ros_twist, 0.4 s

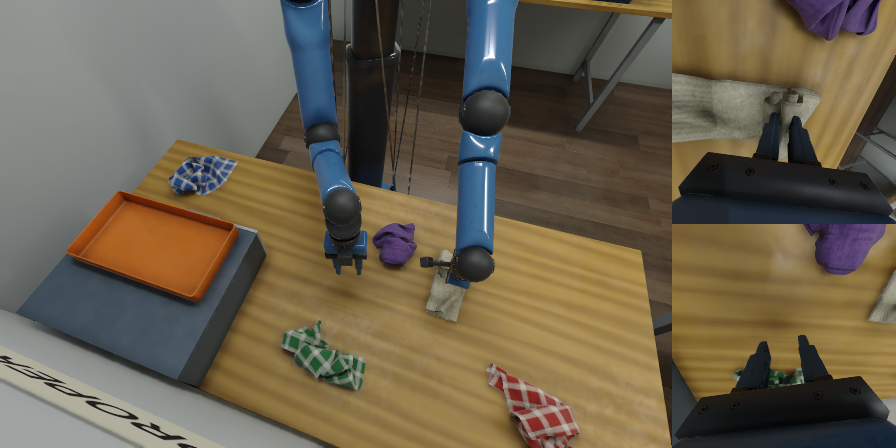R 553 -203 128, 14 3 -99, 24 97 6, 40. L 572 86 45, -34 19 -92, -80 46 39, 17. Base. Camera 900 -262 885, -54 5 -84, 16 99 -4

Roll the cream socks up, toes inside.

right_twist: {linear: {x: 0.000, y: 0.000, z: 0.000}, angular: {x: 0.00, y: 0.00, z: 0.00}}
right_gripper: {position: 0.040}
left_twist: {linear: {x: 0.027, y: -0.015, z: 0.000}, angular: {x: -0.04, y: -0.10, z: 0.02}}
left_gripper: {position: 0.048}
cmd_vel: {linear: {x: 0.000, y: 0.000}, angular: {z: 0.000}}
